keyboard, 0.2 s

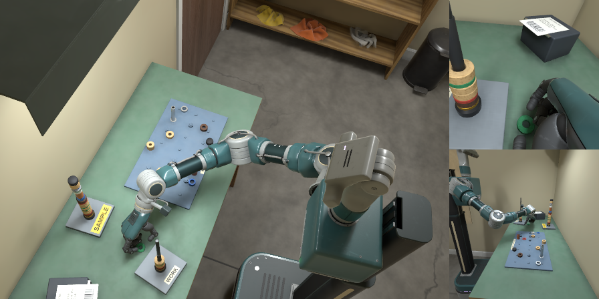R -133 1312 421, 26 91 -31, -77 1 -64, 24, tips 16 20 106, 16 74 108, 7 43 74, -10 40 66, -21 39 59. Camera 1332, 8 85 52, 100 -10 0

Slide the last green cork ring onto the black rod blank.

> a1 f4 s1 x1
